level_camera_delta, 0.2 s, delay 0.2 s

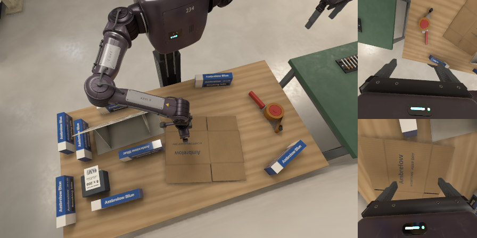R 0 899 298, 4 100 1, -21 0 98, 110. L 548 516 632, 0 100 0, -90 0 -43, 110. Base. Camera 1069, -2 92 38, 100 3 0

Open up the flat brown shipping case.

R481513503499519504500 L500500500500500500500 B500500500
